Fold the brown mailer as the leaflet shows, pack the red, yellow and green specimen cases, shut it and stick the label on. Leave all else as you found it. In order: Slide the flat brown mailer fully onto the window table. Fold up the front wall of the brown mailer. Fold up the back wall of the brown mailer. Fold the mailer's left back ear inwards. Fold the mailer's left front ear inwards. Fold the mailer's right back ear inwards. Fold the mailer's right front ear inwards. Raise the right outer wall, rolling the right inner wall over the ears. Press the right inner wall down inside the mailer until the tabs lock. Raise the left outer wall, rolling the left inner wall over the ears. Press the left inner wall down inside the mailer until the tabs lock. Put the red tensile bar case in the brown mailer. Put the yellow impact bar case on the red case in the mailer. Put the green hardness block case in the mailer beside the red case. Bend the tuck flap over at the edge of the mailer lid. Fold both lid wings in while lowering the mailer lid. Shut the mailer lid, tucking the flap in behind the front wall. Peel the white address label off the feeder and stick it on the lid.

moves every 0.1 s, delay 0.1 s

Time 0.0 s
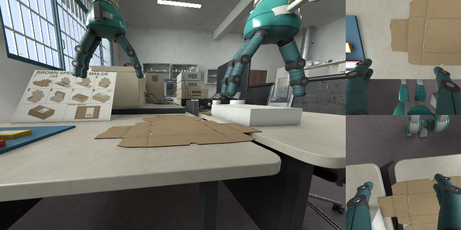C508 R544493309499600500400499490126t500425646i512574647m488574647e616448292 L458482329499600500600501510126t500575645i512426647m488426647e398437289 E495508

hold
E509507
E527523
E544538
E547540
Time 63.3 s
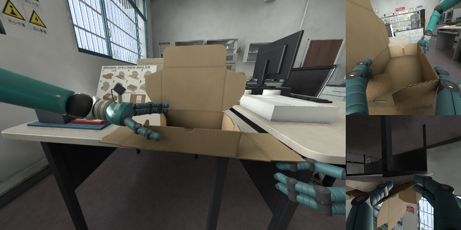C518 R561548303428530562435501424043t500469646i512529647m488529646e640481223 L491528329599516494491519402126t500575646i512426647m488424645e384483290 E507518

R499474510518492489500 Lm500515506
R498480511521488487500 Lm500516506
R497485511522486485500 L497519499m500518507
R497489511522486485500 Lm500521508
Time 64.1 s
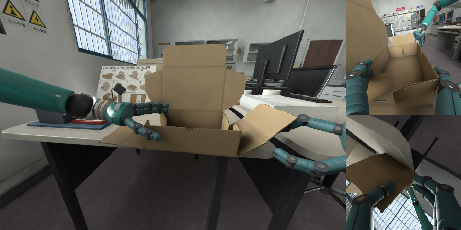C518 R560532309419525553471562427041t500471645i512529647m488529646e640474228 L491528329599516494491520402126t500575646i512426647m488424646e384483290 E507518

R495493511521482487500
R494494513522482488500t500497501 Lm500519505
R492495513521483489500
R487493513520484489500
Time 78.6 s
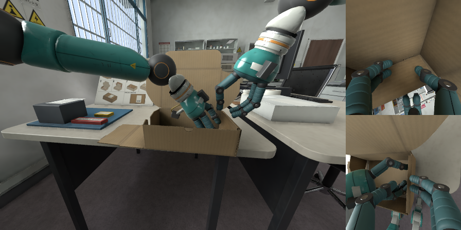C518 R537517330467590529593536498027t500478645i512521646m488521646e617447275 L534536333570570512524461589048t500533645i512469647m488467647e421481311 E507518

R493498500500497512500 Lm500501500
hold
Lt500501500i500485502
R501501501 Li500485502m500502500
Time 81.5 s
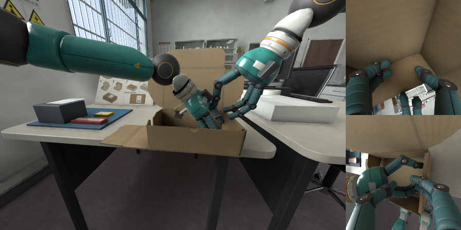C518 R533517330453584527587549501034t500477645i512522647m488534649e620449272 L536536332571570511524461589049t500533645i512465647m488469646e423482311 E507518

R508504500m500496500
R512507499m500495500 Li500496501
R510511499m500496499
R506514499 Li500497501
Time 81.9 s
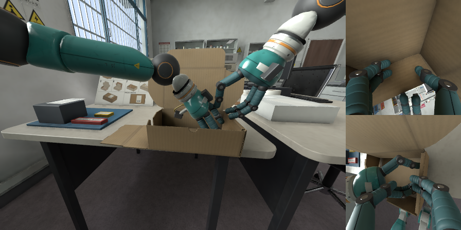C518 R536518330453584528587549501029t500477645i512521647m488524648e622450270 L536536332571570511524461589049t500533645i512466647m488468647e423482311 E507518

R503517499m500504501
R501520498
R500523498m500512505
R500526497m500516506 Li500497501
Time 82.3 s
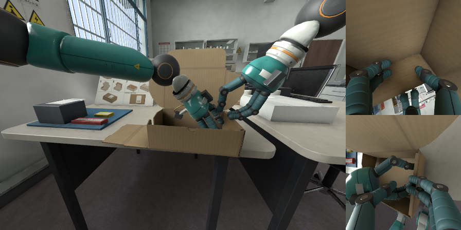C518 R538521330453584529587548502020t500477645i512517645m488512642e622452270 L536536332571570512524461589049t500533645i512467647m488468647e423482312 E507518

R498526497i500507503m500520508 Li500497502
R497522497i500511504m500525509
R500502502500500500500i500514505m500529510 L500501502
Ri500515505m500532510 L500501503500500500500
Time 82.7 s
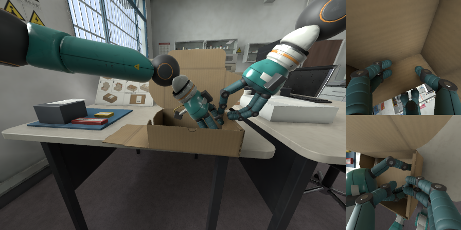C518 R539522331454584530588548502015t500478645i512512643m488507640e623452270 L536536332570570512524461589048t500533645i512468647m488468647e423482312 E507518

Ri500513504m500532508 Lm500500499
R502508501m500531506 Li500497500
Rm500531506 Li500498500m500501500
R502506501498501500500t500493501i500515501m500540503 L493500503t500498500i500503499m500502500
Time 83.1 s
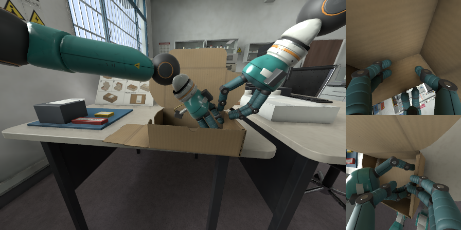C518 R538520330454583530588548502024t500478645i512522647m488515645e623451269 L536536332571570511524461589049t500533645i512467648m488467646e423482312 E507518

R499498500497502501500t500492500i500517500m500543502 L481493505500501501500t500487497i500512497m500510498
R498492499497502501500i500516499m500543500 L471484506500502501500t500475492i500522494m500519495
R499489499t500497500i500503499m500535498 L468475504t500469488i500526492m500525493
R500490500499500500500i500494499m500520497 L470468500t500508503i500494502m500495502
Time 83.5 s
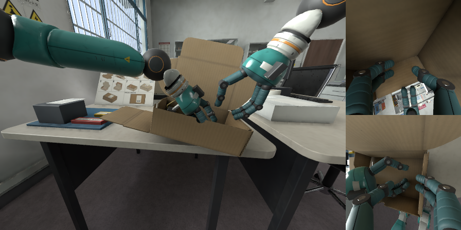C518 R537517330454584528587548499051t500471645i512537648m488541649e622450269 L529532334570570511525461589028t500522643i512477645m488476645e416479310 E507518

R500493500i500491499m500499499 L474461496499500499500i500485504e473473491
Rm500478501 L471464494497498498500
Rm500472501 L461479493493497496500
Rm500477500 L452493494489495494500
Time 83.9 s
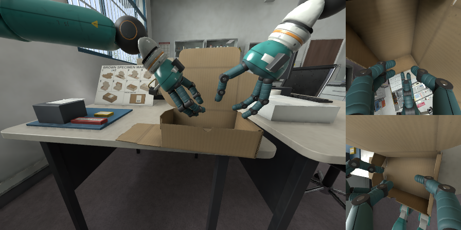C518 R537514330454584528588548498055t500470646i512531647m488552647e622449269 L516517332571570510524462590036t500527645i512474646m488474646e403468305 E507518

Rm500487499 L449500495488494494500i500499500
L448503495488495494500
L449504496488495493500
R495501500499501494500 L449507496489494493500
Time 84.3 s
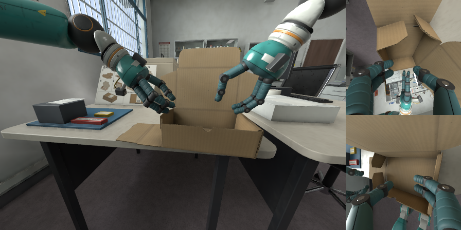C518 R537514330454584528587548499043t500470646i512530647m488530647e623449269 L497515329575565506515475596041t500530646i512471646m488471647e384468291 E507518

R484502502498504482500e469483531 L449510496491494493500
R474503503499507472500 L449513496492494493500
R471507503501508469500 L450516496493494494500
R474515502503507471500 L456521489494492495500
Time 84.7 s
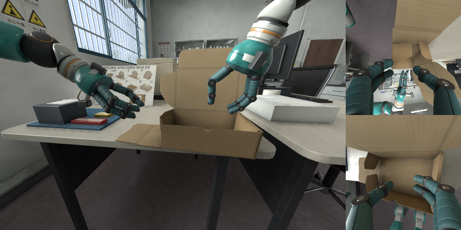C518 R532516330477593528596526493043t500470646i512530647m488529647e610444280 L471519327582557504503490599041t500530646i512471646m488471647e372467275 E507518

R481525502503505477500 L468526478495489497500
R488531502502503486500 L481528471496488497500
R495530503501501494500e477512513 L491523474499487493500e493493480
R500527503 L496519479501486491500
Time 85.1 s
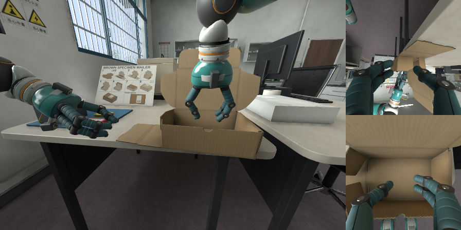C518 R524526331511594532599493485043t500470646i512530647m488529647e585444295 L457529319585552512487498599041t500530646i512471646m488471647e366463262 E507518

R501525502 L497519481502486490500
R500524502 L499525482502487488500e491534477
R500523502 L500532485503488488500
R500523502 L499537493502492493500
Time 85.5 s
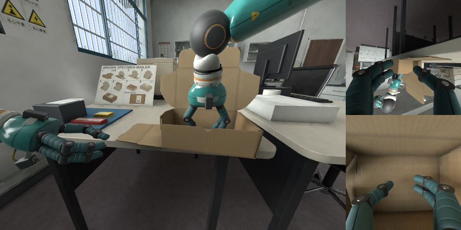C518 R524535332513594532599492485043t500470646i512530647m488529647e582450297 L456536311587539529469499595041t500530646i512471646m488471647e362469253 E507518

R501521502 L499535498
R503521501t500497501 L501522501
Rt500495502m500497501
Rt500493503m500496501
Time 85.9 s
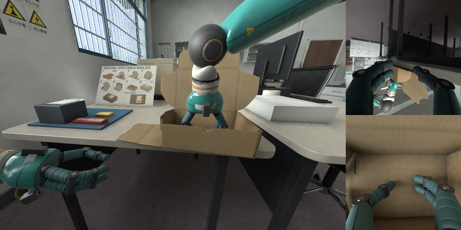C518 R522539333512593534599493486040t500474643i512530647m488532646e581452299 L456550309587530538460500592041t500530646i512471646m488471647e363486248 E507518

Rt500497502i500498500m500499501
Rt500503501i500494499m500495500
Rt500508499i500491498m500491500
Ri500491498m500490500 L501500503
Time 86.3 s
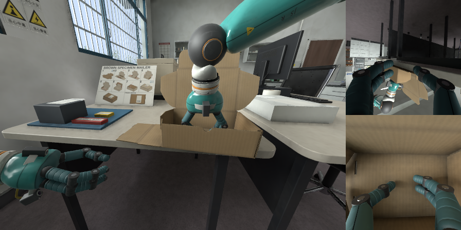C518 R522539333511594533599493486039t500475643i512528646m488533645e581452299 L456550309587531538460500592041t500530646i512471646m488471647e363485248 E507518

Rt500505500i500495499m500490500
Rt500502500i500500501m500491500 L501500503
Rt500500501i500503501m500493501
Rt500498502i500505501m500494501
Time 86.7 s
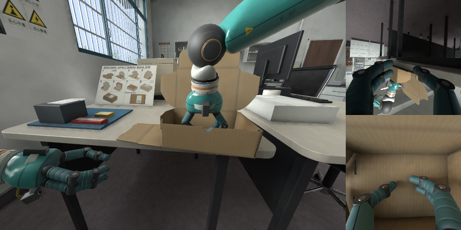C518 R522539333512594533599493485033t500477643i512520645m488533645e581452299 L456550309587531538460500592041t500530646i512471646m488471647e363485248 E507518

R506519500t500496503i500505501m500496502 Lt500499500i500501500m500501500
R509512500498501499500 L499487499501499501500t500495500i500505500m500505500
R514501500t500495503m500497502 L497464495501498501500
R522498499499503499500i500502500 L497457499505503507500t500495500i500505500m500505500
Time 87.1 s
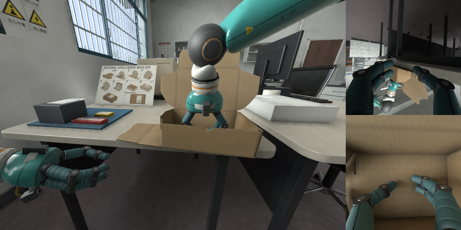C518 R522539333512594533599493485036t500476643i512525646m488533645e582452299 L456549309587531538460500592041t500529646i512471646m488472647e362483247 E507518

R529501498500504499500t500497501i500503500m500499500e519496492 L498466509512512514500t500498500i500501500m500501500
R523509498500503500500t500497500e513500494 L499476517516517517500t500490497i500507498m500507498
R511518499 L499483520516517518500t500499500i500501500m500501500
R503522499m500499500 L500488521517517518500t500493498i500506499m500506499
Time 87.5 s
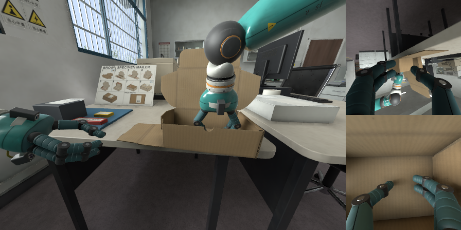C518 R531539333513594532598493481042t500470645i512528646m488530646e588450295 L455533311585541532475479595029t500523645i512477646m488477646e362462253 E507518

R495522499498499498500 L501491523518518518500t500504501i500499501m500499501
R489521498498497498500t500498502 L502495525519518518500
R484521498498496499500t500495503m500494502 L504498526520518517500
R482520497498496500500t500491504m500490502 L504500526521519516500
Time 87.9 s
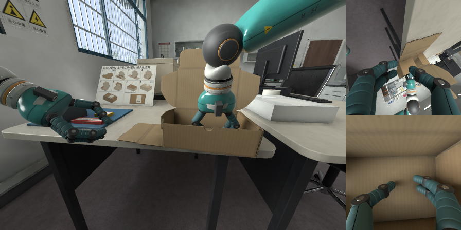C518 R529539333513593533598492483040t500476643i512529646m488537645e586451297 L455529320579557523510451587025t500521645i512479646m488479646e365458260 E507518

R503501501500500501500t500486505m500483501 L498501497495496497500
R508500501500502502500t500481506m500476500 L496501486486487490500
Rt500484504
Rt500487502m500498499
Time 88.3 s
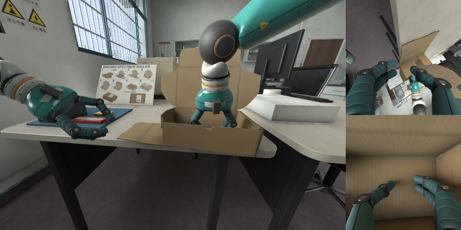C518 R529538333514593533598491483039t500473645i512529646m488529647e586450297 L455529322578559522514449585028t500523645i512478646m488479647e366458260 E507518

Rt500488502m500504500
R500500501t500488502 L500501502501502501500t500505500i500494500m500494500
R503482501m500504500 L500501510508508508500t500507500i500493500m500492500
R507464501499501500500 L499500519514514514500
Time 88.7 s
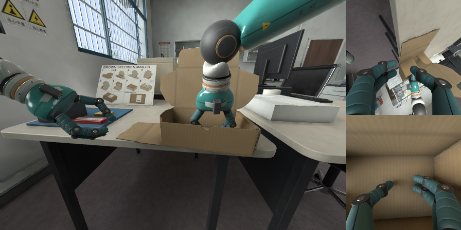C518 R529538333513593533598492483045t500466647i512529646m488527647e587450296 L455528322578559522515448584029t500524645i512477647m488478647e366458261 E507518

R514456500499502501500t500505499 L499499522517517517500
R521463499499502503500t500509498 L499499521517518518500m500499500
R529476496499500506500t500509498e537486475 L499500521517517518500i500499500
R535489494499499509500e543494470 L499500522517516517500
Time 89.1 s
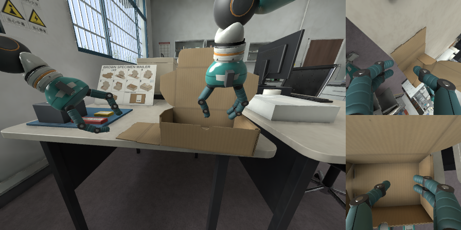C518 R534523334513594532598493481049t500463647i512529646m488529647e595442290 L454529330569570520543438566041t500530645i512472647m488471647e368461267 E507518

R535501494499499508500 L501500520516516516500
R529509495500499507500 L502501518514515515500
R517519497 L505503517513513514500
R506527499 L507503516512512512500
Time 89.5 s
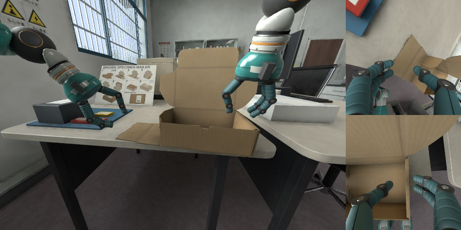C518 R549521331500595531598506482043t500470646i512529646m488529647e612442278 L454529340553581524574442533042t500530645i512471647m488471647e371465274 E507518

R501531500 L510504515511511511500
R502527500 L511504514510510510500
R501516499 L512504513510509510500
L511503512509509509500
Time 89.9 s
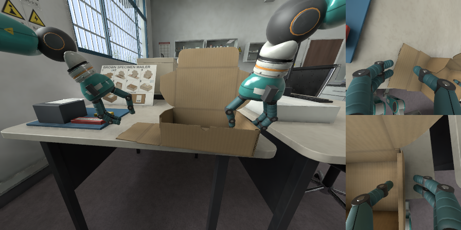C518 R551531331499595531598506483043t500470646i512529646m488529647e613448279 L457530346545585529586451512042t500530645i512471647m488471647e376470281 E507518

L507502507505505505500
R500500500
hold
L500500500500500500500
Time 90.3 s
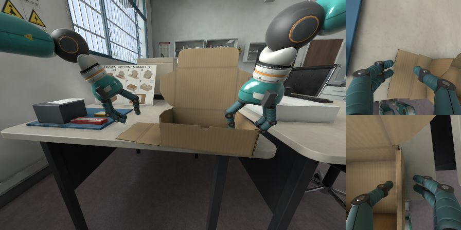C518 R551534331499595532598506483043t500470646i512529646m488529647e613449280 L460531351539586533591459498042t500530645i512471647m488471647e379472285 E507518

L500500500
hold
R500500499 L500501498
R500500498 L499501497
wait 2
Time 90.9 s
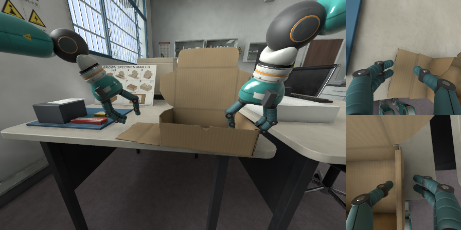C518 R551534331499595532598507482043t500470646i512529646m488529647e613449279 L460532350539586533591460498042t500530645i512471647m488471647e379472285 E507518

hold
Rt500505500i500495500m500495500
hold
Rt500505500m500495500
Rt500505500i500495500m500495500
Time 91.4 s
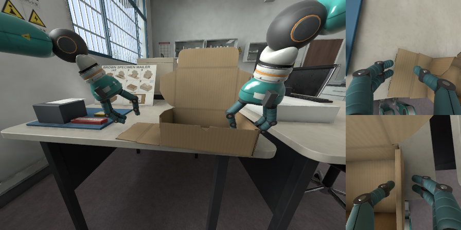C518 R551534330499595532598507482036t500473646i512526646m488526647e613449279 L460532350539586533591459498042t500530645i512471647m488471647e379472285 E507518

Rt500505500i500495500m500495500
Rt500505500m500495500
Rt500505500i500495500m500495500
Rt500505500i500495500m500495500
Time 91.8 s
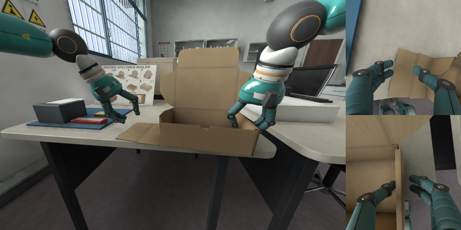C518 R551534330499595532598506482024t500479646i512520646m488520647e613449279 L460532350539586533591459498042t500530645i512471647m488471647e379472285 E507518

Rt500505500m500495500
Rt500505500i500495500m500495500
Rt500505500i500495500m500495500
Rt500505500i500495500m500495500
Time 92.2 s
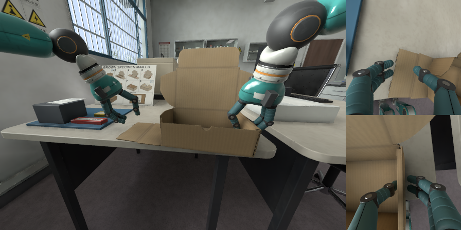C518 R551534330499595532598507482015t500484646i512516646m488515647e613449279 L460532350539586533591459498042t500530645i512471647m488471647e379472285 E507518

Rt500506500i500495500m500495500
Rt500501500i500495500m500495500
Rt500508497i500495498m500494498
Rt500517491i500488494m500487494
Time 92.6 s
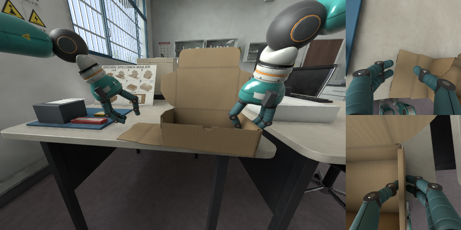C518 R551534330499595532598506482007t500487646i512511647m488511647e613449279 L460532350539586533591459498042t500530645i512471647m488471647e379472285 E507518

Rt500526485i500482491m500481490
Ri500482491
Rt500526485i500481491m500481490
hold
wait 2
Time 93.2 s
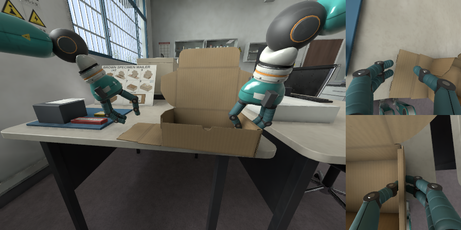C518 R551534330499595532598506482004t500489645i512510646m488510646e613449279 L460532350539586533591459498042t500530645i512471647m488471647e379472285 E507518

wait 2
R498499500e498497501
R491499501500498501500e493497505
R485499502500496501500
R483499503500496500500
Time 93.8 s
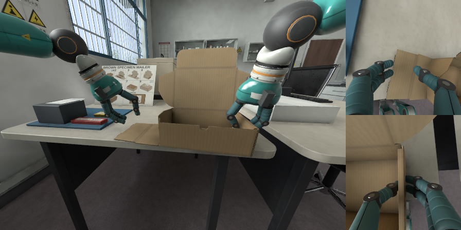C518 R549534331498595531599507484004t500489645i512510646m488510646e611448280 L460532350539586533591459498042t500530645i512471647m488471647e379472285 E507518

R483498503500496500500
R483499503500496500500
R486499502500497500500
R493499501
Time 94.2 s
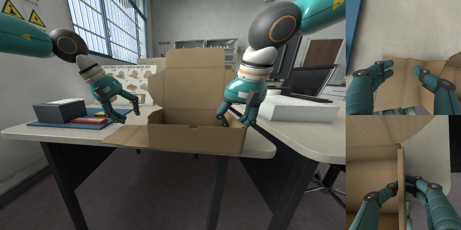C518 R542533332497595531599507490004t500489645i512510646m488510646e607449284 L460532350539586533591459498042t500530645i512471647m488471647e379472285 E507518

hold
hold
R500500500500500501500 L515503497
L530506494500500501500
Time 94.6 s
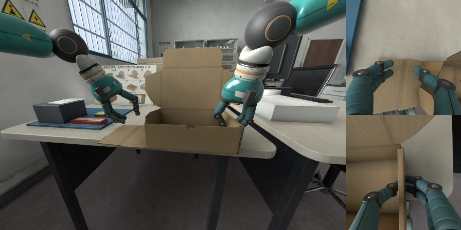C518 R540533332497595531599506491004t500489645i512510646m488510646e605449285 L460532350539586533591459498042t500530645i512471647m488471647e379472285 E507518

L535505491
L534502489
L534501490e519508517
L535501493
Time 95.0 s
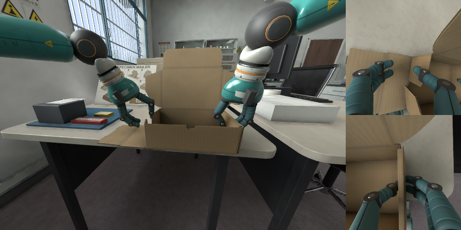C518 R540533332496595531599507491004t500489645i512510646m488510646e606449285 L476533346538586533592460499042t500530645i512471647m488471647e386477292 E507518

L536500498
L534499502
L520500502t500501501
L503500500
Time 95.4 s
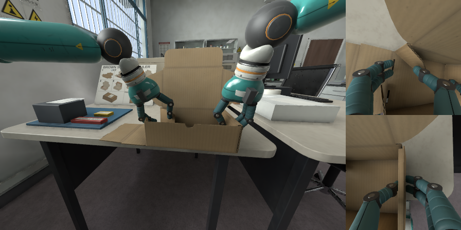C518 R540533332496595531599507491004t500489645i512510646m488510646e606449285 L491533345538586533592460498041t500529645i512471647m488471647e397481300 E507518

L481500498
L463500497
L455500499
L453500500
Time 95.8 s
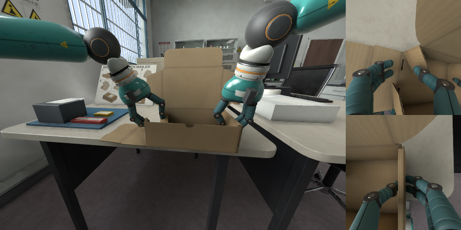C518 R540533332496595531599507491004t500489645i512510646m488510646e606449285 L483533345538586534592460499042t500530646i512471647m488471647e392479296 E507518

L451500499499499499500e467478470
L451500495496497498500
L465500486489490496500
L481501477481483493500
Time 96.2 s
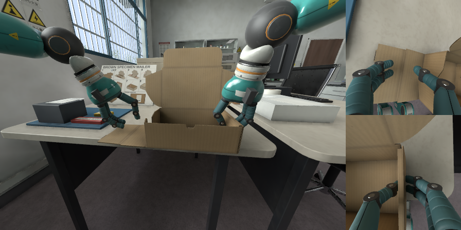C518 R540533332496595531599507491004t500489645i512510646m488510646e606449285 L459533343539587531591458504042t500530646i512471647m488471647e378471284 E507518

L492501474478480491500
L496501474477479490500
L497501473477479491500
L497501474478480491500
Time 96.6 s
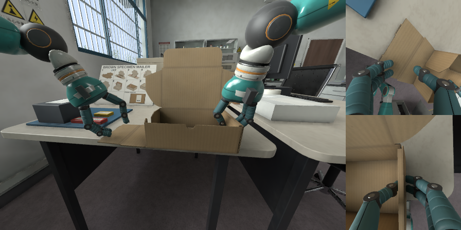C518 R540533332496595531599507491004t500489645i512510646m488510646e606449285 L456534330544589515576454546042t500530646i512471647m488471647e373467277 E507518

L497501474478480491500
L497501474477479490500
L496502473477479490500
L496502473477480491500
